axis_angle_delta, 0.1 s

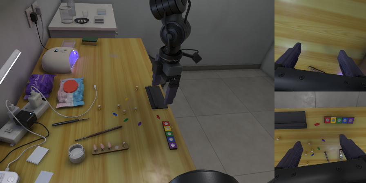R 323 -269 143, 3 1 -100, -17 99 1, 94. L 432 167 150, 0 0 -100, 0 100 0, 94. Base. Camera 512 207 540, -16 -76 -63, -99 16 7

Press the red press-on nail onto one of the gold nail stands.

right position: -1.1 -0.9 -0.1; rotation: -0.31 0.70 -0.64 2.3
left position: 0.0 0.0 0.0
base: 0.0 0.0 0.0
